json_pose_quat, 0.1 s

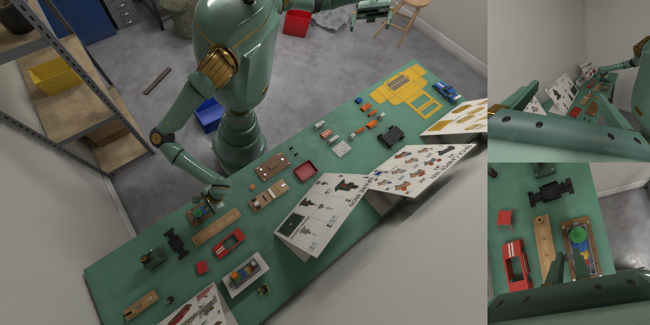R 187 -620 98, -17 -41 -90, -90 43 -2, 19. L 438 248 520, 17 -98 -7, -93 -14 -34, 110. Base. Camera 398 -698 1092, -17 34 -93, 87 49 2
{"right": {"position": [0.187, -0.620, 0.098], "rotation": [0.187, 0.516, -0.826, 0.131], "gripper": 0.019}, "left": {"position": [0.438, 0.248, 0.520], "rotation": [0.340, 0.469, -0.561, 0.592], "gripper": 0.110}, "base": [0.000, 0.000, 0.000]}

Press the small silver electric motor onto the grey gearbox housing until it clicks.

{"right": {"position": [0.182, -0.577, 0.089], "rotation": [0.187, 0.515, -0.827, 0.127], "gripper": 0.009}}
